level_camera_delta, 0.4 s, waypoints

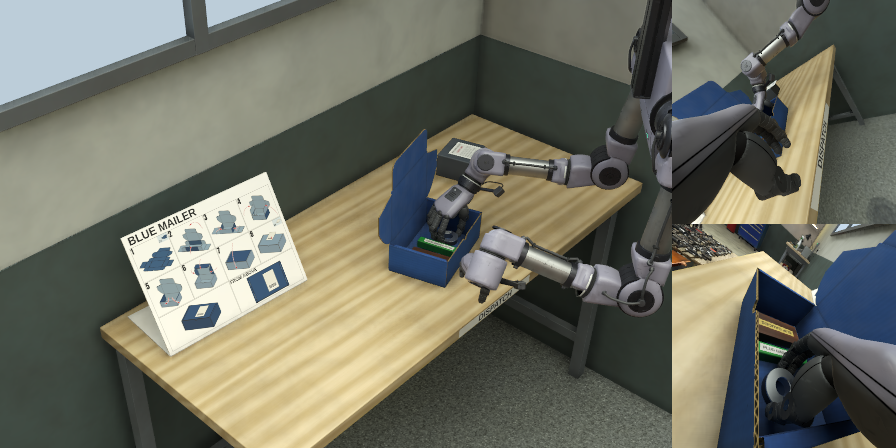R 296 1427 1956, -6 100 -4, -83 -7 -56, 49, tips 15 13 124, 23 77 126, 5 79 126, -13 71 122, -33 72 109. L 330 1329 1607, -1 97 23, -14 22 -97, 38, tips 15 -20 124, 23 -73 126, 5 -73 125, -13 -74 121, -34 -75 110. Base. Camera 1451, -1 58 82, 100 1 0

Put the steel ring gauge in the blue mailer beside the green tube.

R501456503500500500504t500497500i500503500m500503500r500503500l499503500 L499506515498502499489t500495500i500506500m500504500r500505500l501506500 B500500500
